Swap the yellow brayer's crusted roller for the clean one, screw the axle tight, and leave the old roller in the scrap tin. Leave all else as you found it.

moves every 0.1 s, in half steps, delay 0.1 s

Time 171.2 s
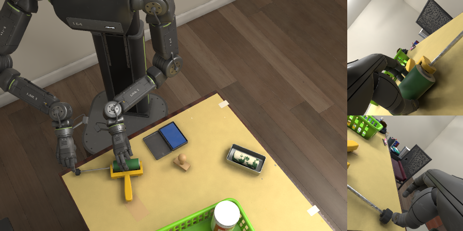C558 R412823396509594467512466407020t512516604i512562605m506536562r492534556l482533550e342769470 L456832403529583453490552585043t512488604i520431605m505432606r491466552l481466547e495797496

L490470519t502503500r500500502l501500501e502500506
L485456525t500501500l500500501e502502509
L482444532t499499500l500500501
L482442532500502500500r500500501l500500501
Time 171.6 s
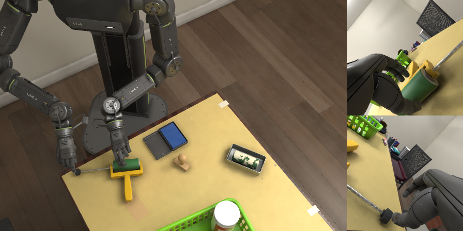C558 R412823396509594467512466407020t512516604i512562605m506536562r492534556l482533550e342769471 L454828405529583453490552585045t513490605i520432605m505432606r491466554l482467548e495797497

L485444525502504499500r500500501l500500501
L490454510503512495500
L499462493506522492500
L507470477508536488500
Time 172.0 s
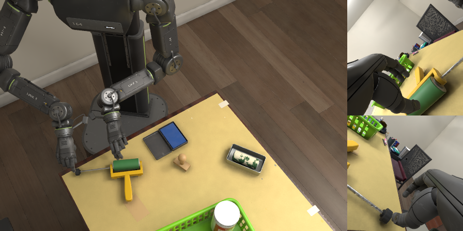C558 R412823396509594467512466407020t512516604i512562605m506536562r492534556l482533550e342769470 L451820408529583453493551586044t512489605i520432605m505432606r491466555l482467549e495797499

L514474463512550483500
L517478458515560480500
L516484459518568478500e606458427
L515488462518572478500
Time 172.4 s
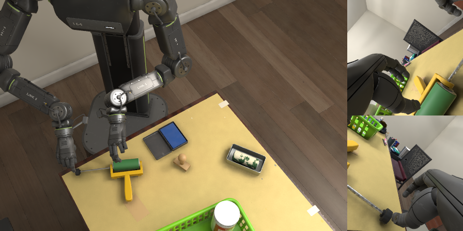C558 R412823396509594467512466407020t512516604i512562605m506536562r492534556l482533550e342769470 L453816403524584452519544587044t512489605i520432605m505432606r491466555l482467549e504795494

L513492469519574476500
L513494471519576476500
L513496474519576476500
L513496474519576476500
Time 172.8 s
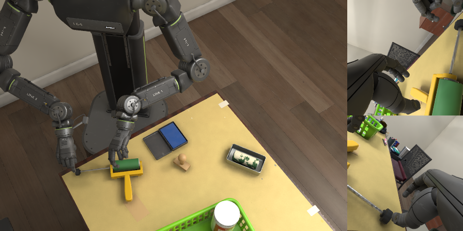C558 R412823396509594467512466407020t512516604i512562605m506536562r492534556l482533550e342769470 L454815398516586453557531576044t512489605i520432605m505432606r491466555l482467549e520787482

L511498473519576476500
L513500469519574476500
L517504460519572476500
L520506452518568478500
